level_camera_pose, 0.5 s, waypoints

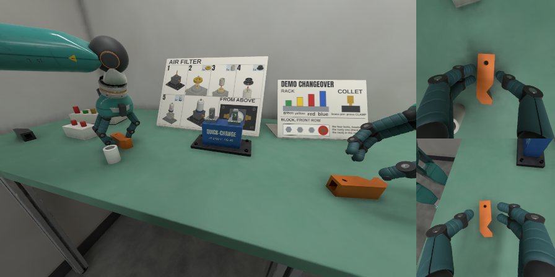R 288 141 204, -65 76 6, 9 0 100, 41, tips 0 -30 145, 12 28 146, -12 28 146. L -281 190 405, -28 94 20, 61 1 79, 36, tips 0 27 145, 12 -26 146, -12 -26 146. Base. Head 30 26. Camera 216, 0 43 90, 100 0 0
R572535301435576506509500600041t500500500i500500500m500500500 L430547351472594520561501579036t500500500i500500500m500500500 B500500500 E500500

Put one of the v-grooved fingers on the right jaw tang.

R572535301435576506509500600042t500501499 L430548351472594520561501579026t500495500i500505500m500505500
